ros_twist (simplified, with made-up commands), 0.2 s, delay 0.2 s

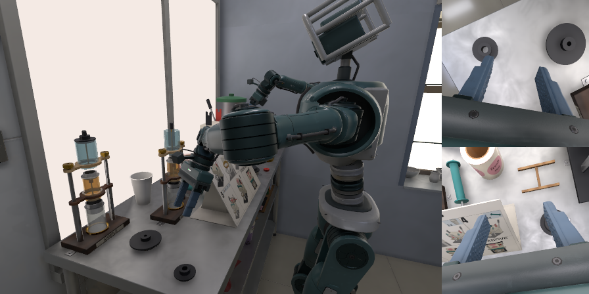R 421 -327 361, 57 0 -82, 1 -100 1, 68. L 429 330 169, 26 34 -90, 79 -61 0, 54. Base. Camera 113 872 508, 34 -91 -26, -94 -35 0

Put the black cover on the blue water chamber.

right_twist: {linear: {x: 0.000, y: 0.000, z: 0.000}, angular: {x: 0.00, y: 0.00, z: 0.00}}
right_gripper: {position: 0.068}
left_twist: {linear: {x: -0.056, y: 0.087, z: -0.162}, angular: {x: 0.01, y: 0.00, z: 0.66}}
left_gripper: {position: 0.054}
cmd_vel: {linear: {x: 0.000, y: 0.000}, angular: {z: 0.00}}
